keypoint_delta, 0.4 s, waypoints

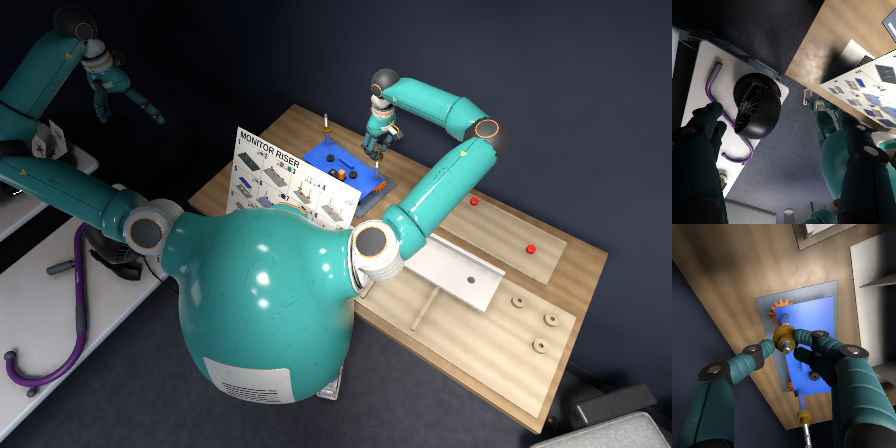R 103 856 801, 0 100 -1, -80 -1 -60, 20, tips 0 -19 145, 12 18 145, -12 18 146. L -535 659 749, 1 100 -1, 99 -1 -14, 126, tips 0 75 145, 12 -74 147, -12 -74 147. Base. Camera 1876, -2 84 54, 100 3 0

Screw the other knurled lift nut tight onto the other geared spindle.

R498500500472501520533501480t500498501i500502501m500502501 L500500500500501500500501500
